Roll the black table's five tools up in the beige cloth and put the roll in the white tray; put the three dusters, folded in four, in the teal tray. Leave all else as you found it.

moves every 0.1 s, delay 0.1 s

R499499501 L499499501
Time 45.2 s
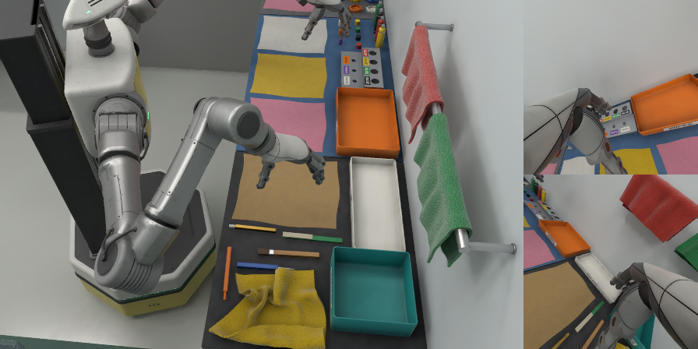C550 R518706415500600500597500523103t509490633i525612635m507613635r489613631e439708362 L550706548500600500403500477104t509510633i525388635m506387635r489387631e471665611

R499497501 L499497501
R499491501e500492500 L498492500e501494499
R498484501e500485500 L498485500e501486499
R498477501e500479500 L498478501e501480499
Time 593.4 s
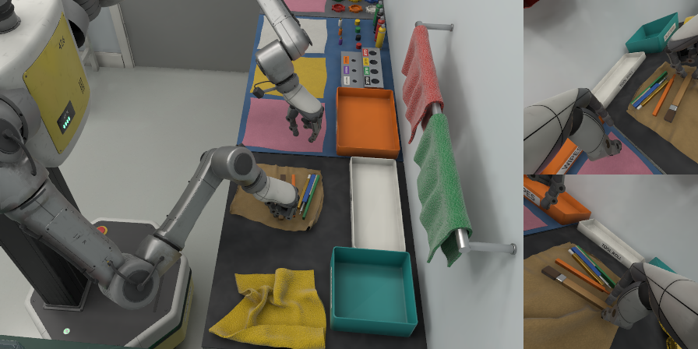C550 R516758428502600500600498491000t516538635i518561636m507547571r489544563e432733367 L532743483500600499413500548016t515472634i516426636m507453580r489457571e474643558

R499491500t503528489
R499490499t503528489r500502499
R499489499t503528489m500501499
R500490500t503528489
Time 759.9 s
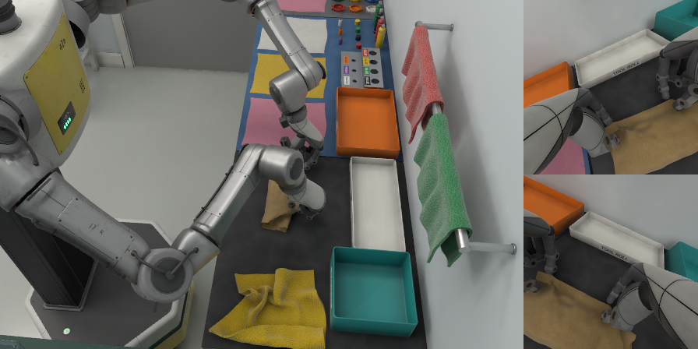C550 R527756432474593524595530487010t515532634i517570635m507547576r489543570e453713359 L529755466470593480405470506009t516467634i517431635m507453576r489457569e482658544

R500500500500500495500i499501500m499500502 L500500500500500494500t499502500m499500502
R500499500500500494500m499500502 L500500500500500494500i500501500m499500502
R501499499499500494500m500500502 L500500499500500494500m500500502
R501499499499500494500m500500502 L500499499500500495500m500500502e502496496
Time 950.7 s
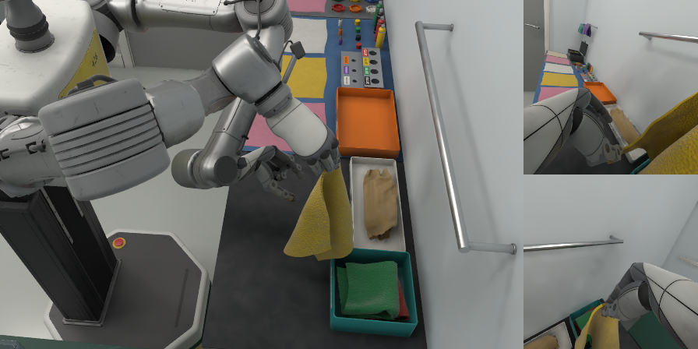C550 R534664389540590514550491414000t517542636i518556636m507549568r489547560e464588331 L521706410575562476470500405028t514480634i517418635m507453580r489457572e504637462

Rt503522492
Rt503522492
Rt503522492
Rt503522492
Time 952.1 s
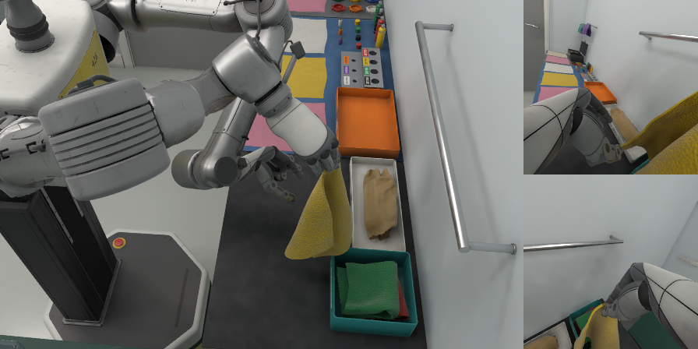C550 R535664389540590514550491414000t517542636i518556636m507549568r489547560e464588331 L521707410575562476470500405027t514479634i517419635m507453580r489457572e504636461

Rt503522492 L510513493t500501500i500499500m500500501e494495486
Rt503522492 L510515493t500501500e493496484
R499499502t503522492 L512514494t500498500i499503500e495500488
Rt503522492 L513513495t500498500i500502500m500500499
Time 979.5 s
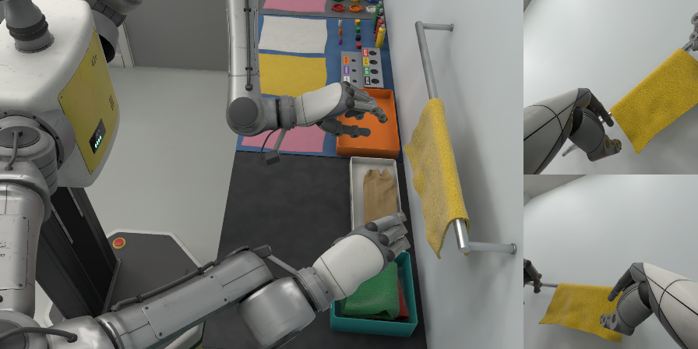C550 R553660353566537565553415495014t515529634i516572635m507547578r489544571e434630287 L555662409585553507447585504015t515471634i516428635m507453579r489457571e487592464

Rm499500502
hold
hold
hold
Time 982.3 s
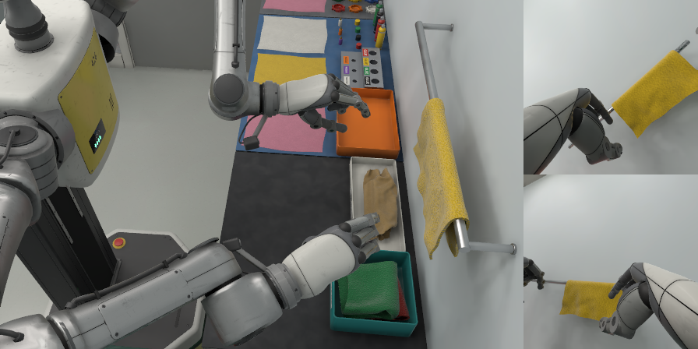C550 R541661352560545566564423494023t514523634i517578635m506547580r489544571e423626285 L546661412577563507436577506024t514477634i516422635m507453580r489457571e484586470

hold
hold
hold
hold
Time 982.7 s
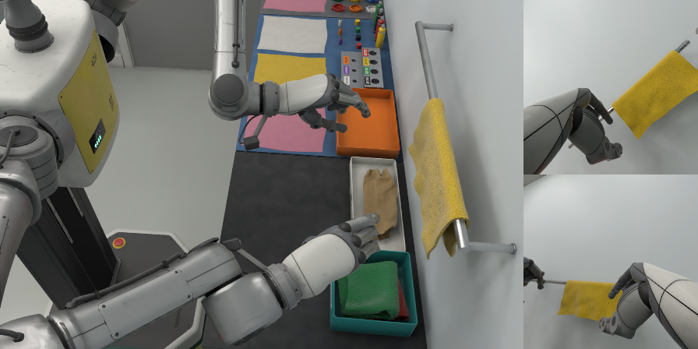C550 R541661352560545566564423494023t514523634i517578635m506547580r489544571e423626285 L546661412577563507436577506024t514477634i516422635m507453580r489457571e484586470

hold
hold
R499498503499499501500t500497500i500503500 L499499503499501501500t500503500i500496500
R500498506498498501500 L499499507498501502500t499505500i500495500
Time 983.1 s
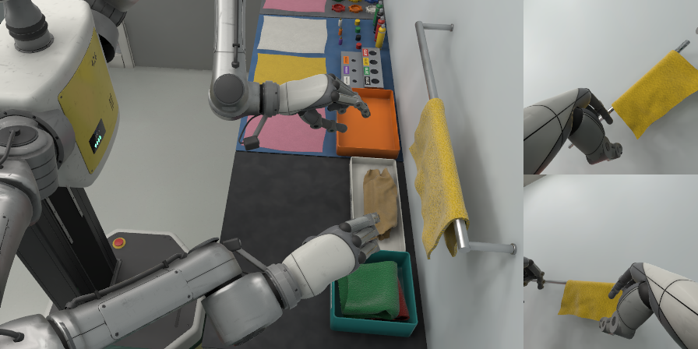C550 R541661353559546566564424495023t514523634i517579635m506547580r489544571e423626285 L546661412577564507436576506024t514478634i516421635m507453580r489457571e484586470

R502497512495496502500 L499498514495503504500
R505497518492494504500 L499498519492505506500
R506496522490492505500t500499500 L500497525490506508500
R507497523489491506500e517493506 L500497528490506510500
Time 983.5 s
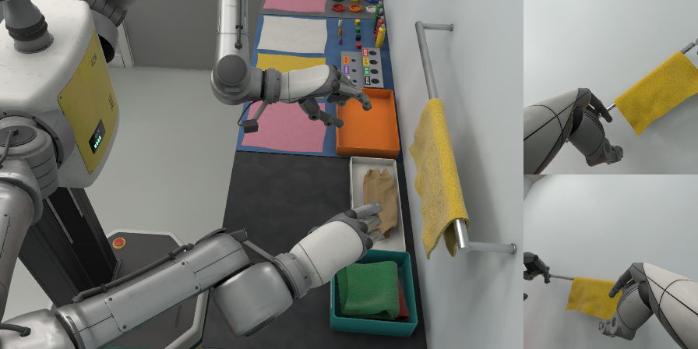C550 R543661359551555566568427508027t514520634i517581635m506547580r489544571e427624286 L546660418571570496430571502031t513482634i516417635m507453580r489457571e485584484

R507497524489491506500 L500497527490507510500
R507496524489491506500 L500497526489507510500
R506497525489491506500 L500497527489507510500
R507496525489491505500e523525501 L500497527489507510500
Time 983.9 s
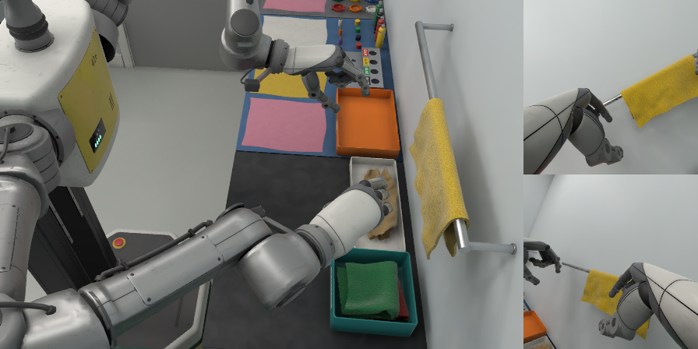C550 R546661369537570562572437529028t514520634i517581635m506547580r489544571e435622289 L546660429559578478420560500031t513482634i516417635m507453580r489457571e484584508

R507495524489492505500 L501498527489507509500
R507495522489493505500 L502498527489507509500t500501500i500499500
R507488525487495504500 L503497527488506508500t500502500i500497501e487511546
R508483525486498504500 L505497527487504507500
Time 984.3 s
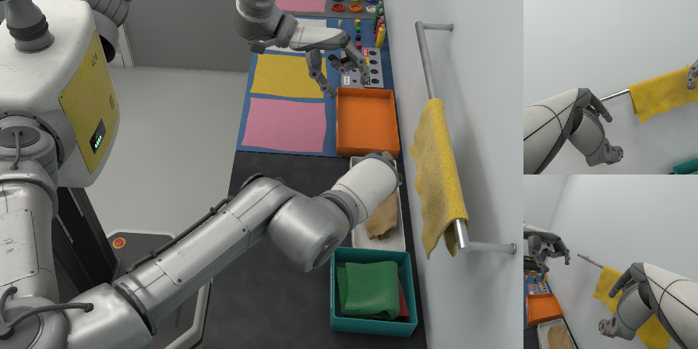C550 R549659378525582552572449546028t514520634i517581635m506547580r489544571e445627292 L547659438546579460413549499032t513483634i516416635m507453580r489457571e478588530

R509479525485500503500 L506497526486503507500t500502500i500498500
R510479524485502503500 L507498525486503507500
R510478524484502503500 L508498524487503506500
R510479523484502503500 L508498524487503506500
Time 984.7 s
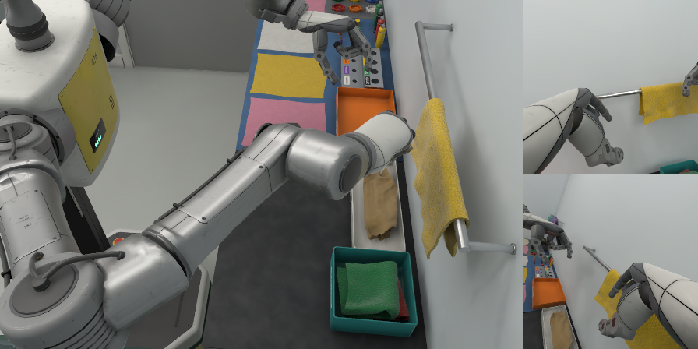C550 R554651387520592532575464555028t514520634i517581635m506547580r489544571e456618301 L550659448536574443408540494035t513484634i516414635m507453580r489457571e473595545

R509480522485502502500 L507497523487503506500
R508481521486504501500 L506497521488503505500
R507485517488507499500 L506498516491502504500
R506488513491510497500 L505498510493502503500
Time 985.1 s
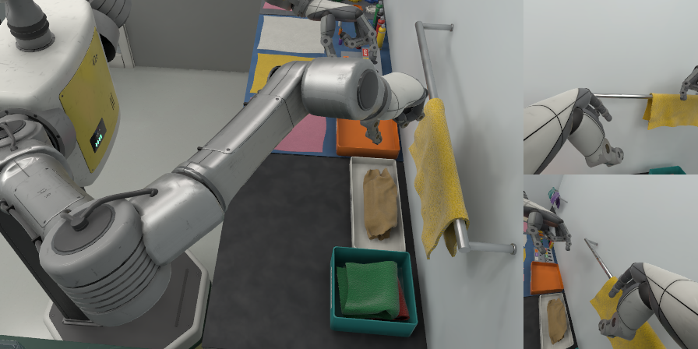C550 R558644395519597512579478557028t514520634i517581635m506547580r489544571e465610312 L553658456528566430405531492035t513485634i516414635m507453580r489457571e469600555

R505491510493512496500 L504498505495501502500
R505493508493513496500e510487519 L503498503496501501500
R505493508493514495500 L503497503497501501500
R505493509493514494500 L503498504497501501500
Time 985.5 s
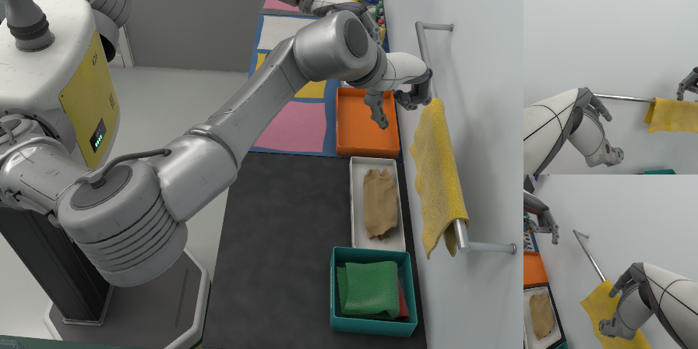C550 R561641398525597497588478543028t514520634i517581635m506547580r489544571e468604320 L555657458525562426404528491035t513485634i516414635m507453580r489457571e468602556

R505494509493514494500 L503498504496501501500
R505494509493514495500 L503498504496501501500
R506494509493514495500 L503498504496501501500
R506493508493513495500 L503498504497501501500
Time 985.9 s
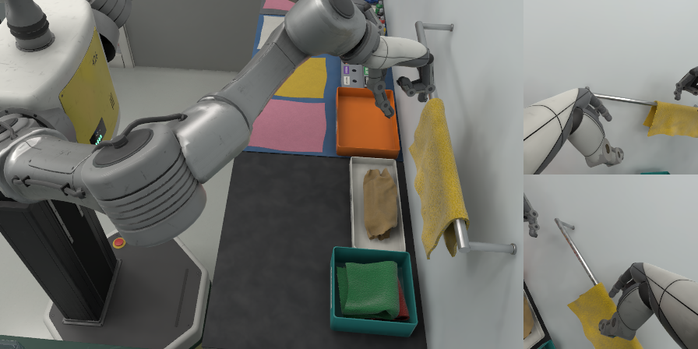C550 R565638401530594482593475526028t514520634i517581635m506547580r489544571e474601329 L557656460523558422404526491035t513485634i516414635m507453580r489457571e468604558

R506495508493513495500 L504498503497501501500
R507496508494513495500 L503497502497501501500
R509499509494513495500e514495534 L503497501497501501500
R511501508494513496500e514496536 L504497500497500501500
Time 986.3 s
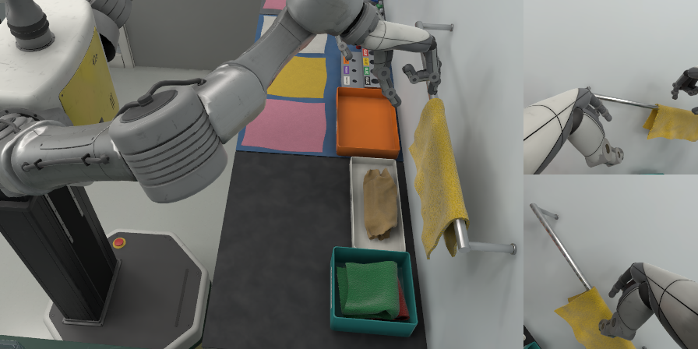C550 R568637404532589468595470511028t514520634i517581635m506547580r489544571e479598341 L559656461521555419403524492035t513485634i516414635m507453580r489457571e468604558

R513503508494512496500 L504498499497500501500
R514505508494511496500 L504498499498500501500
R513505508494511496500 L504498499498501501500
R511504506495510496500 L502498499498501501500
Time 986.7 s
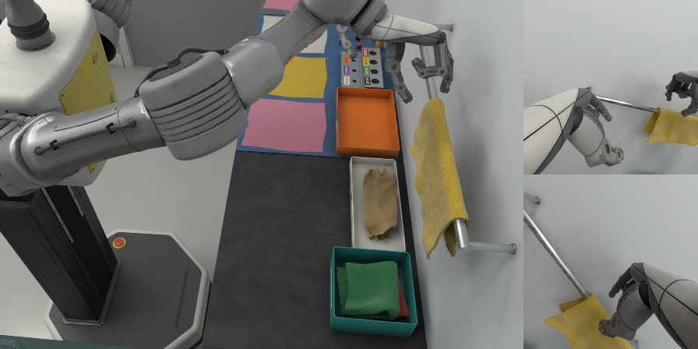C550 R575639407529584455594466497028t514520634i517581635m506547580r489544571e484598356 L561655461519553417403522492035t513485634i516414635m507453580r489457571e469604557

R507503504497506497500 L501498499
R503501501498503498500 L500498499
R500500499 L499498498500500500500
hold
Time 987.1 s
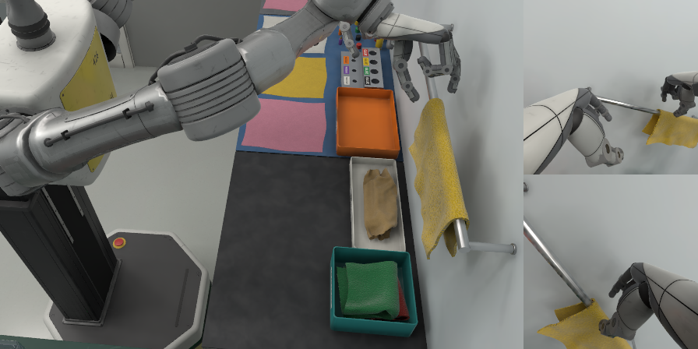C550 R577639409529582450592463492028t514520634i517581635m506547580r489544571e486600361 L562655461518552416403521492035t513485634i516414635m507453580r489457571e470604556

R499500499500500500500
hold
R498499499
hold
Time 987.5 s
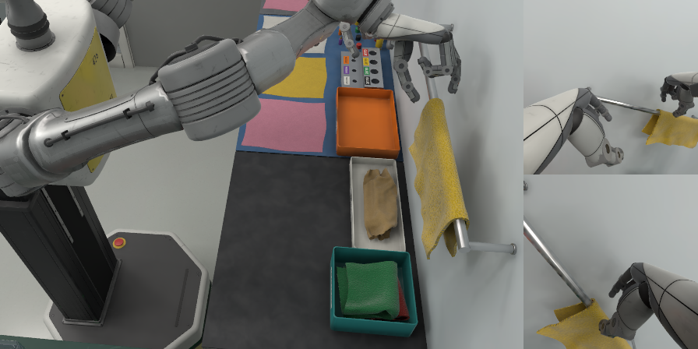C550 R577640409529582450592463492028t514520634i517581635m506547580r489544571e487600362 L562655461518552416403521492035t513485634i516414635m507453580r489457571e470604556

L498499498
L498499496
hold
L499499498
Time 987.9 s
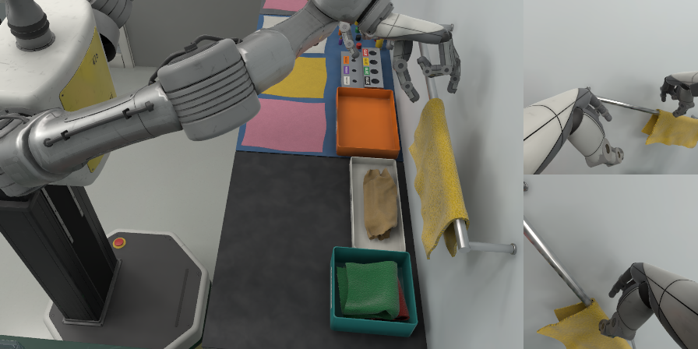C550 R577640409529582450592463492028t514520634i517581635m506547580r489544571e487600361 L562655460518552416403521492035t513485634i516414635m507453580r489457571e470604556

hold
hold
R499500499500500499500t500499500i500501500
R498501499500500497500
R498504499500500495500
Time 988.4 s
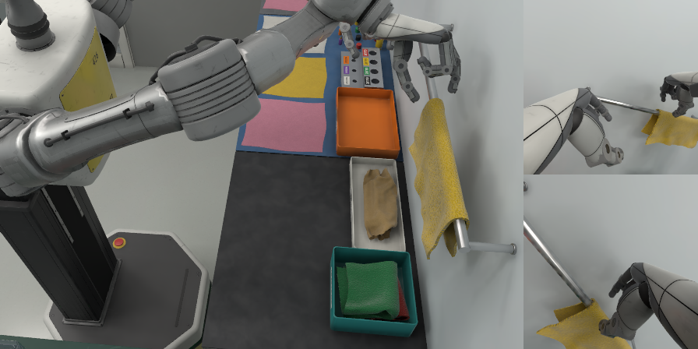C550 R577640409530581450592461492028t513519634i517582635m506547580r489544571e487600361 L562655460518552416403521492035t513485634i516414635m507453580r489457571e470604556

R498507499499500492500
R498509499499500491500
R499511498499500491500t500501500i500499500
R502511498500500493500e505508502
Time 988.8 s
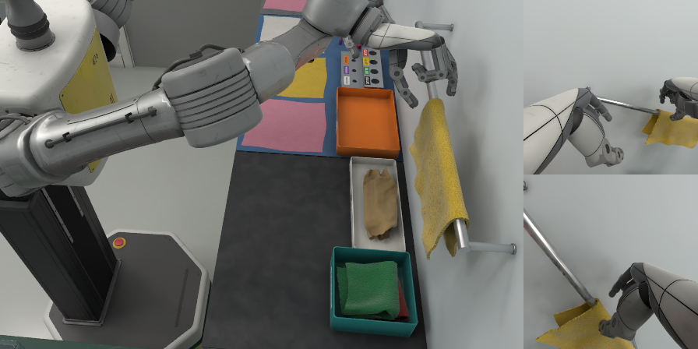C550 R577643409540576449586450493029t513519634i517582635m506547580r489544571e488603360 L562655460518552416403521492035t513485634i516414635m507453580r489457571e470604556

R504512498500500496500
R505511498
R504510498
R503506498
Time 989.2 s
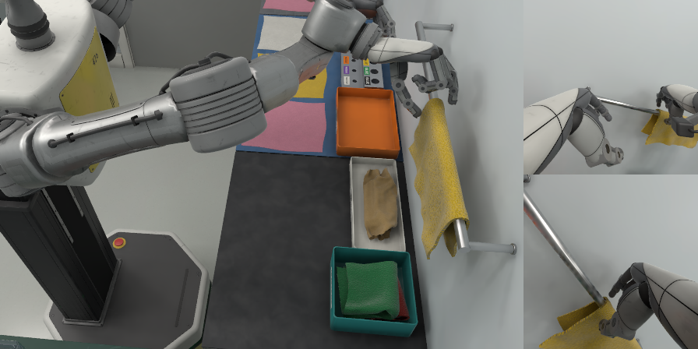C550 R580648408542575449585447493028t514520634i517582635m506547580r489544571e489605360 L562655460518552416403521492035t513485634i516414635m507453580r489457571e470604556

R501503498
hold
hold
hold
hold
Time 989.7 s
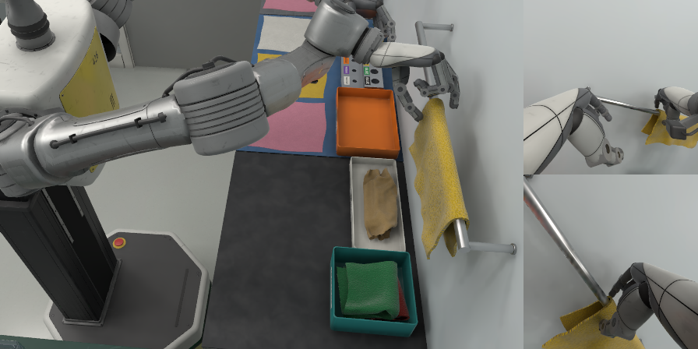C550 R581650408542575449585447493028t514520634i517582635m506547580r489544571e490606360 L562655460518552416403521492035t513485634i516414635m507453580r489457571e470604556

hold
R499499497
R499499496
hold
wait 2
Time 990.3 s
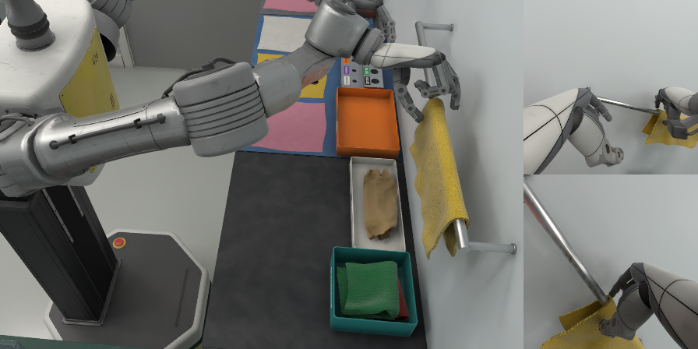C550 R581650407542575449585447493028t514520634i517582635m506547580r489544571e490606360 L562655460518552416403521492035t513485634i516414635m507453580r489457571e470604556

Rt500503500i499497500
R498499499t501504500i500495500
Ri500495500
Rt501504500i500495500
Ri500495500
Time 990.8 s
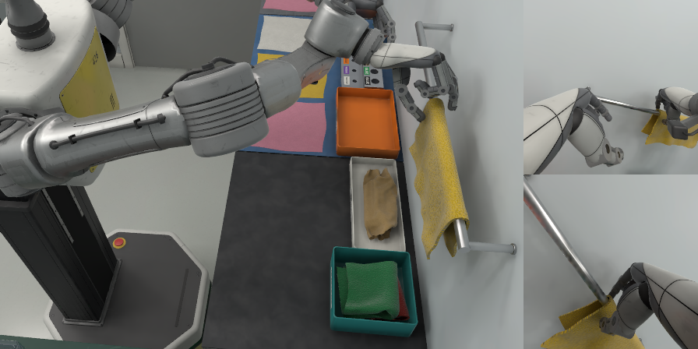C550 R581650407542575449585447493021t514524634i517577636m506547580r489544571e490606360 L562655460518552416403521492035t513485634i516414635m507453580r489457571e470604556

Rt500503500i499495500
Rt501503500i500494500
Rt501503500i500494500
Rt500504500i500494500
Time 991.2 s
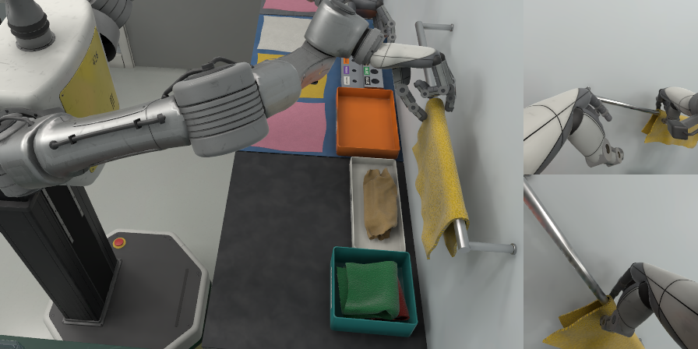C550 R581650408542575449585447493014t515528634i517571636m506547580r489544571e490606360 L562655460518552416403521492035t513485634i516414635m507453580r489457571e470604556

Ri500494500
Rt500504500i500493499
Rt501504500i501492499
Ri501492499
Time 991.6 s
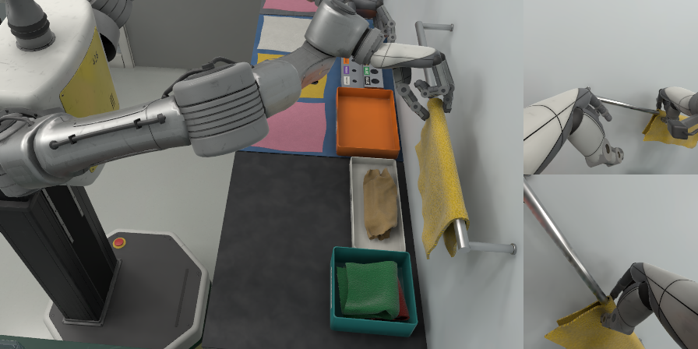C550 R581649408542575449585447493010t515531634i516568636m506547580r489544571e490606360 L562655460518552416403521492035t513485634i516414635m507453580r489457571e470604556

Rt501504500i501497499
Rt501505500i500497499
hold
Rt501506500
Rt501507500
Rt501503499i501495499
Rt501508498i502490498r500500499
Rt501513496i502485496m501500497r500500497
Rt502513497
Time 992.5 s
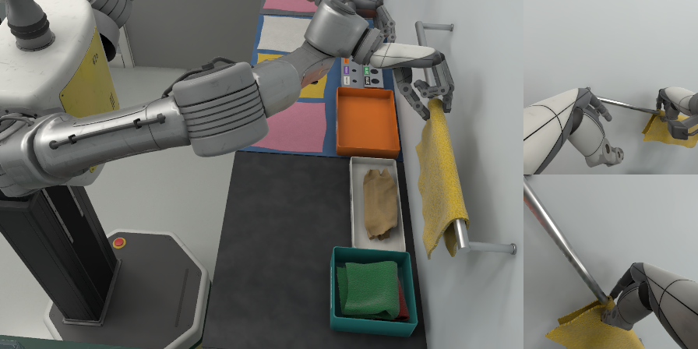C550 R581650407542575449585447493007t516534635i517567637m506547580r489544571e490606360 L562655460518552416403521492035t513485634i516414635m507453580r489457571e470604556

Rt502513497m500500496r500500497
Rt501513497m500500497r500500497
Rt501513496m500500497r500500497
Rt501512496m500500497r500500497
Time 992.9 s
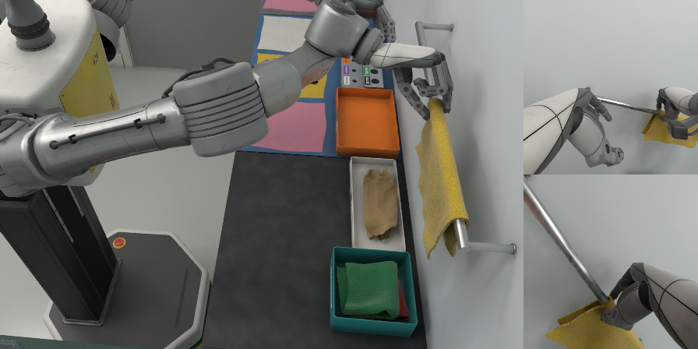C550 R581650408542575449585447493006t516534635i516567637m507547575r489544567e490606360 L562655460518552416403521492035t513485634i516414635m507453580r489457571e470604556

Rt501512496m500500497r500501497
Rt501512497m500500497r500501497
R497497499t501513497m500500497r500501497
R496496499t501513497m500500497r500501497
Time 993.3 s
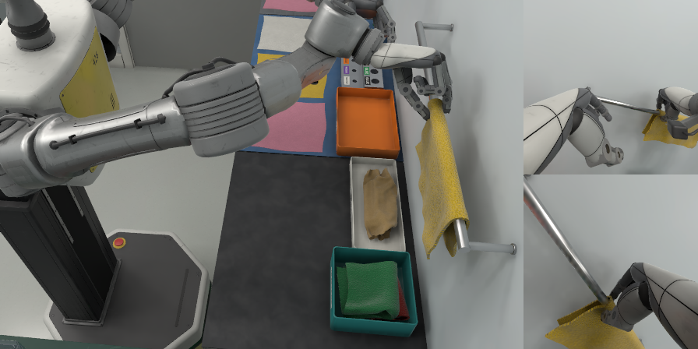C550 R581649408542575449585447493007t516534635i516567636m507547572r489545562e490606360 L562655460518552416403521492035t513485634i516414635m507453580r489457571e470604556

R496495499t501513497m500500497
R495494499t501512497m500501497r500501499
R494493499t501513496
R495493499t501513496
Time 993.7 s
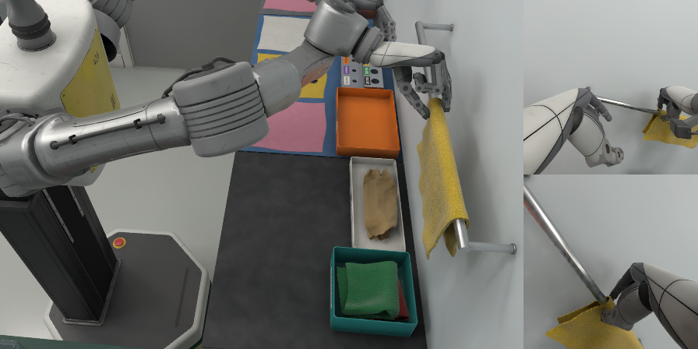C550 R580648407542575449585447493007t516534635i516567637m507548568r489546560e489606359 L562655460518552416403521492035t513485634i516414635m507453580r489457571e470604556

R496495500t501512497
R497497500t501511497
R498498499t501509498
R498499499t500506498
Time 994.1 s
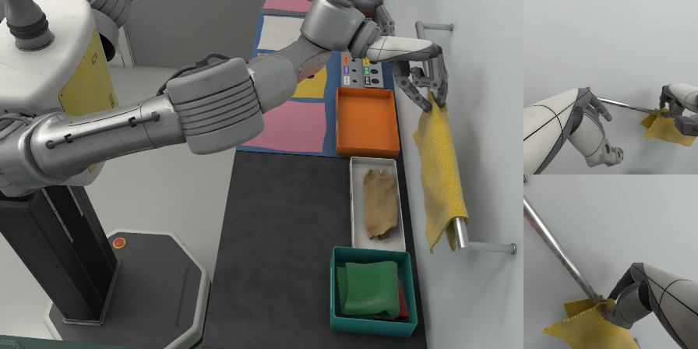C550 R579646408543575449584447493000t517541633i517561635m507548568r489546561e489604359 L561655460518552416403521492035t513485634i516414635m507453580r489457571e470604556

R498499499t500505498
R497498498t500505498
R496497498t500505499
R496496499t500505499
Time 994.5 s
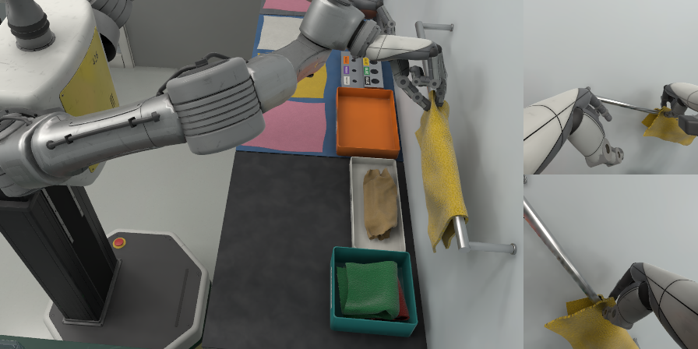C550 R578645408542575449585447493000t517541633i517560635m507548568r489546561e488604359 L562655460518552416403521492035t513485634i516414635m507453580r489457571e470604556

R497496499t500506499
R497496499t500506498
R497496499t500506498
R496495499t500506498
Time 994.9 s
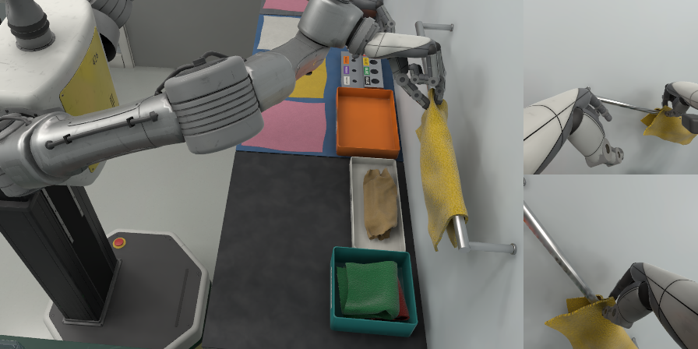C550 R577644408542575449585447493000t517541633i517560635m507548568r489546561e488603359 L562655460518552416403521492035t513485634i516414635m507453580r489457571e470604556

R496495499t500506498
R496496499t500506498
R497496499t500506498e499497503
Rt500506498
